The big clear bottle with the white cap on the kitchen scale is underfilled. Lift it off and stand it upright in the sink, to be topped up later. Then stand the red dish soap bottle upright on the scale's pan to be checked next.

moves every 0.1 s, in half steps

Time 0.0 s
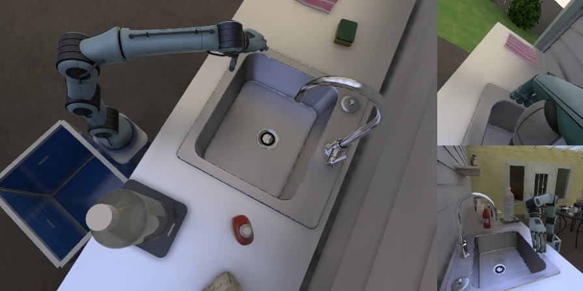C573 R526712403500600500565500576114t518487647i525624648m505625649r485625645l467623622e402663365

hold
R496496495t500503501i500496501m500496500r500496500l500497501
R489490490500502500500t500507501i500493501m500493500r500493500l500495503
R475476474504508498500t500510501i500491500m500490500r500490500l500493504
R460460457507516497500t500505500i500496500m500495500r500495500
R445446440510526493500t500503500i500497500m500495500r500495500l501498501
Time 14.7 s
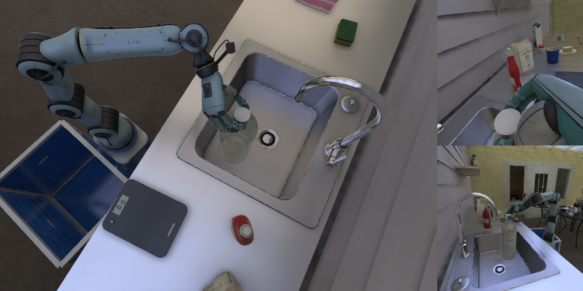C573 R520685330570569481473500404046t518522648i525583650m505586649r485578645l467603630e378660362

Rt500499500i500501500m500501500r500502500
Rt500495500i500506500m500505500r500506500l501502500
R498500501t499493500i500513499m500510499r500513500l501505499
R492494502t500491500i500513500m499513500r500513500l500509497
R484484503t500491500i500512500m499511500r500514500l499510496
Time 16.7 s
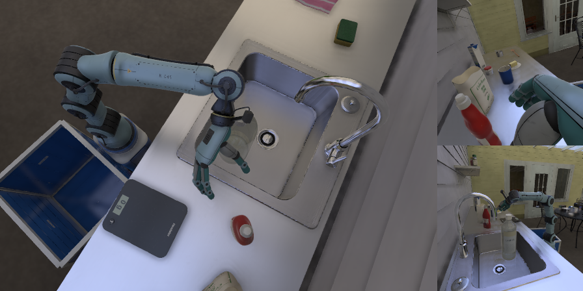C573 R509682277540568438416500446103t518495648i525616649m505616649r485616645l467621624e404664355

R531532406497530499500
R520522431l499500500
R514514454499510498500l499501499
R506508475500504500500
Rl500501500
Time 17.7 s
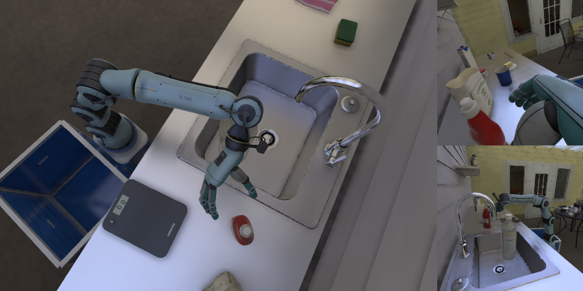C573 R513686265533567434410500456103t518495648i525616649m505616649r485616645l467616625e418669348

R507512488500502500500t500505500i500496500m500495500r500496500l500499501
R514526473500506500500t500505500i500496500m500495500r500496500l500496502
R521540461500510500500t500505500i500496500m500495500r500496500l500496502
R526552448500514500500t500505500i500496500m500495500r500496500l500501500
R529558440500514500500t500505500i500496500m500495500r500496500l500500501
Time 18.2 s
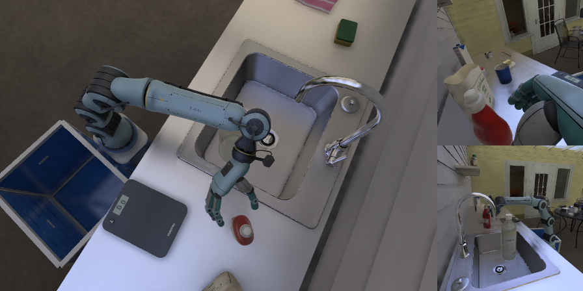C573 R517694258529567432408500462087t518504648i525608649m505608649r485609645l467616626e424672345

R526558439t500505500i500496500m500495500r500496500
R522552443t500505500i500496500m500495500r500496500l500497501
R515540457497502499500t500504500i500496500m500495500r500496500
R511528471t500504500i500496500m500495500r500495500l500496502
R506516484t500504500i500496500m500495500r500495500l500493503
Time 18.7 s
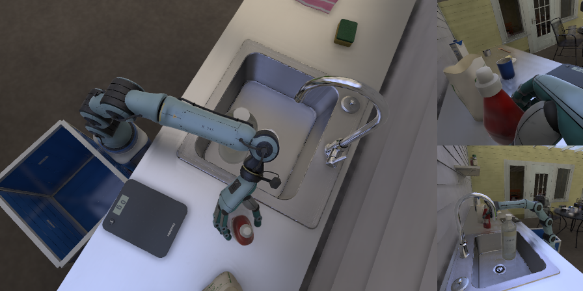C573 R521703248526567430406500465073t518510648i525602649m505600649r485602645l467611628e432678339

R502506495500500500500t500504500i500496500m500495500r500495500l500490502
Rt500504500i500496500m500495500r500495500l500495501
R500500500t500504500i500496500m500495500r500495500l500498500
Rt500504500i500495500m500495500r500495500l500496500
Rt500504500i500495500m500495500r500495500
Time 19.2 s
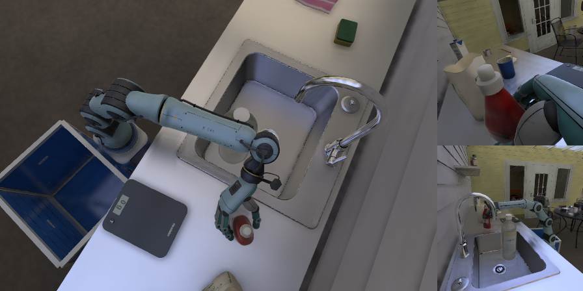C573 R521703247526567431406500465061t518516648i525596649m505593649r485595645l467602630e432678339

Rt500504500i500495500m500495500r500495500l500496500
Rt500504500i500495500m499500500r500495500l500496500
Rt500504500i500495500m500501500r500495500l500496500
Rt500504500i500495500r500495500l500496500
Rt500505499i500497499m500498499l500495500
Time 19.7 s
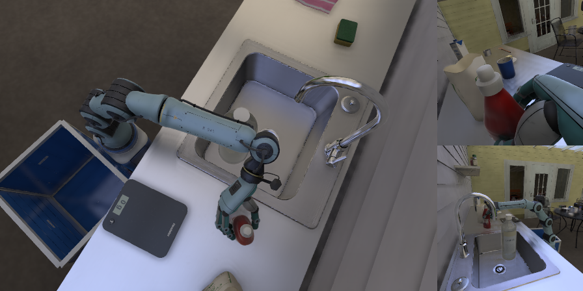C573 R521703247526567430406500465053t518520648i525590650m505591649r485587645l467594630e432678339

Rt501515498i500492499m500495499l500493500
Rt502525494i500486497m500492498r500496499
Rt502527494i500485497
Rt502528494i500483497m500491499r500496499l500498500
Rt501527494l500498500
hold
Rm500492498
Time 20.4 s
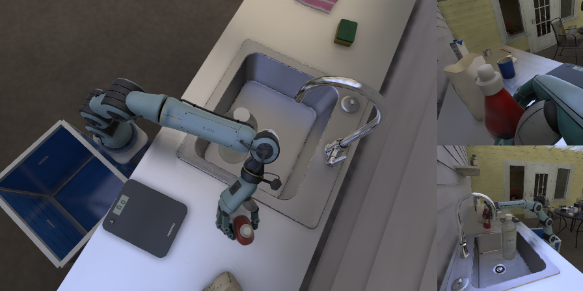C573 R521703247526567431406500465050t519522648i525589649m505589649r485585645l467586630e432678339

R500496500
R500488500
R494476501
R486462502
R471450505
R456444505
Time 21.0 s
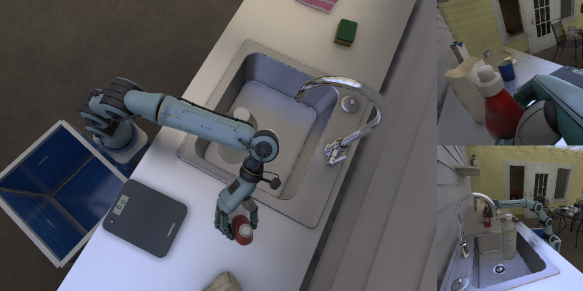C573 R519699247526567431406500465050t518522648i525589649m504589649r485586645l467586630e431677339

R435446507
R414450510
R395462512
R380474512
R369486513
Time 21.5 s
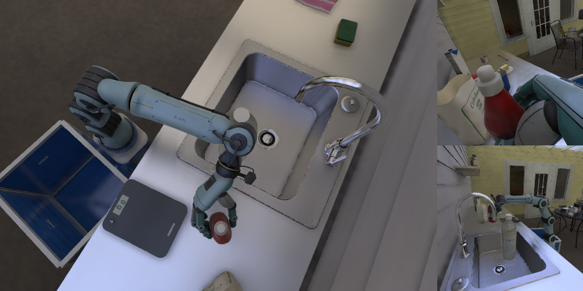C573 R501690249527567430406500465050t518522648i525589649m504589649r485586645l467586630e414669344

R365494515
R362496517
R362498517
R364498516
R365502515t503528494i499484497
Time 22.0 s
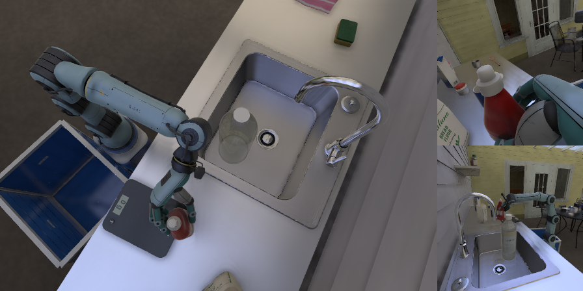C573 R472690252527566430407500464050t518522648i525589649m504589649r485586645l467586630e387662354

R374506515
R386510512
R408514510
R426516508
R448516507
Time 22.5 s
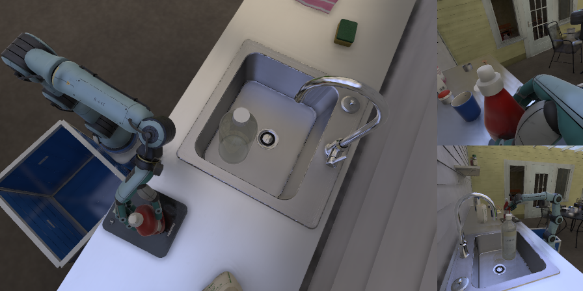C573 R450693254527567430407500464050t518522648i524589649m504589649r485586645l467586630e369661363

R467514505
R484512503
hold
hold
R498498501
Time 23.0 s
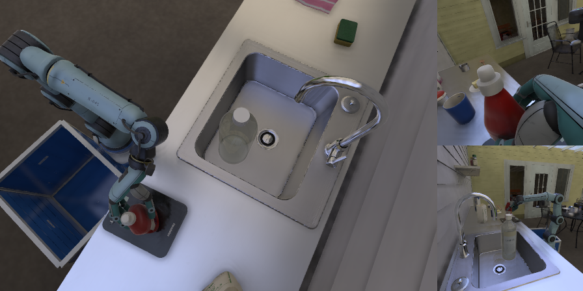C573 R446695254526567430406500465050t518522648i524589649m504589649r485586645l467586630e366661365

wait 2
R500502500
R500508500
R500514500
R498514501
R498512501
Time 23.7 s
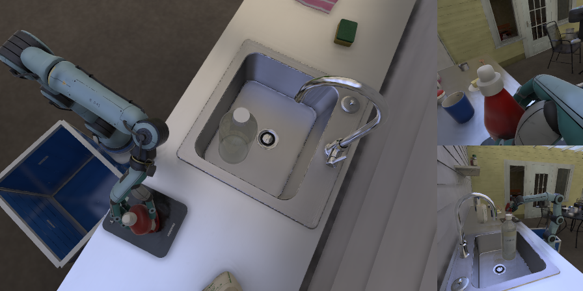C573 R445698254526567431406500465050t518522648i524589649m504589649r485586645l467586630e366661365

R498508501
hold
hold
hold
R500506500t501515498i500492499m501496499r500498500
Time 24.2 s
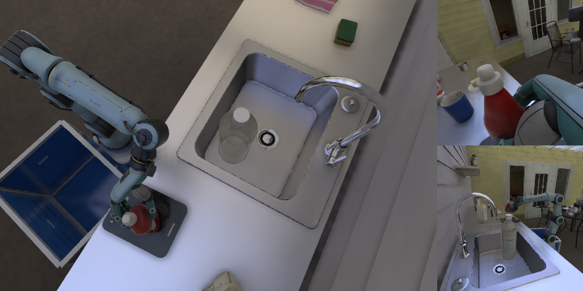C573 R445698254526567430406500465050t519522648i524589649m504589649r485585645l467586630e366661365

Rt499500500i500499500m500500501r500501500
Rt499500500i500501500m500501500l500501500
Rt499500500
Rt499501500i500501500m500501500r500502500l500502500
Rt499500500i500501500m500502500r500502500l500502500
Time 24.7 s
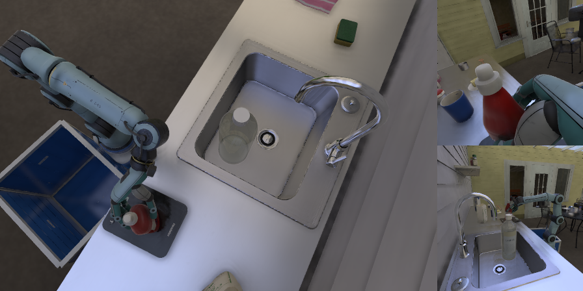C573 R445699254526567430406500465054t519519648i525591649m505590649r485586645l467587630e366661365

Rt500496500i500505500m500505500r500506500l500506500
Rt499492500i500508500m500508500r500511500l500512500
R498494505t499490500i500510500m500510500r500513500l501512500
R495486513t500491500i500510500m500510500r500513500l501513499
R489472529t500491500i500510500m500510500r500511500l501509499
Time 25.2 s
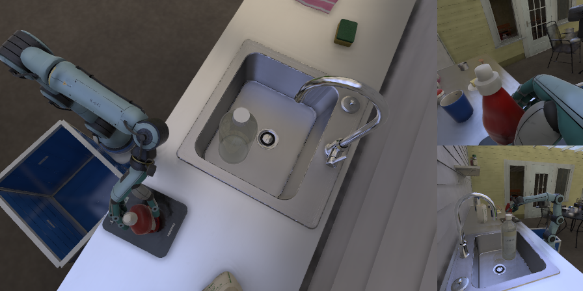C573 R445699255526567431406500465072t518510648i525600650m504600649r485600645l467601630e365661365

R484458545t500491500i500510500m500511500r500511500l500508498
R476442562t500490500i500510500m500511500r500511500l500509497
R472430573l499508497
R472430573l499507497
R476438562
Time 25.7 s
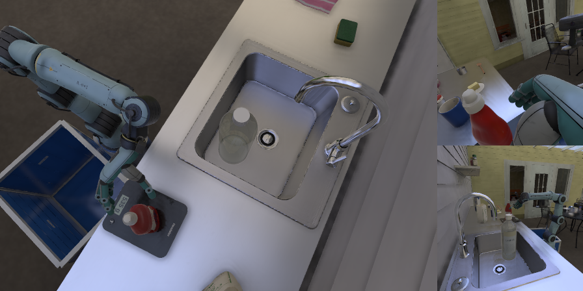C573 R440686268526567430406500465101t518496648i525615650m504616649r485616645l467616626e356662369

R482456546
R488470530
R494484516
hold
hold
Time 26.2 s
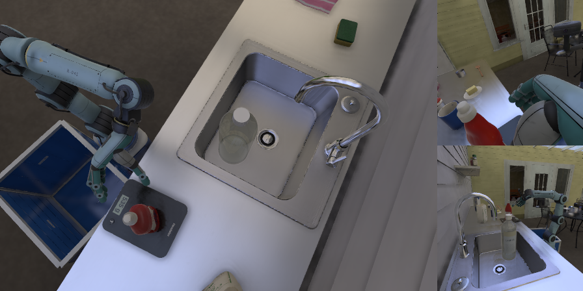C573 R438680274526567430406500465102t518496648i525615650m504616649r485616645l467616626e352662370

hold
hold
hold
hold
hold
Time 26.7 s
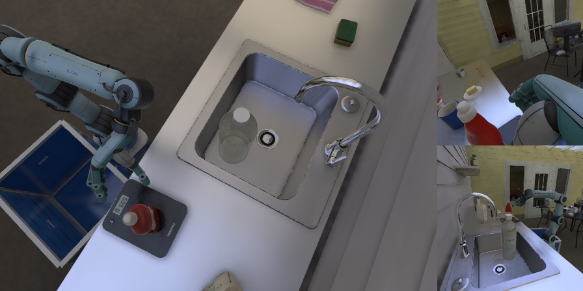C573 R438680274526567431406500465102t518496648i525615650m504616649r485616645l467616626e352662370

hold
hold
hold
hold
hold
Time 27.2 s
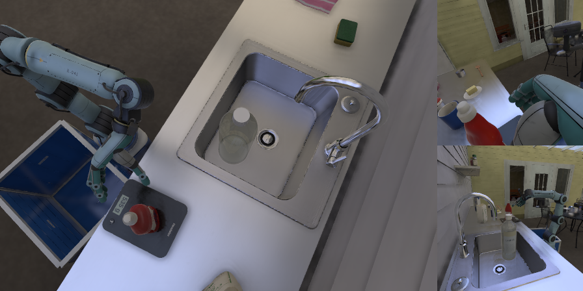C573 R438680274526567431406500465102t518496648i525615650m504616649r485616645l467616626e352662370

done
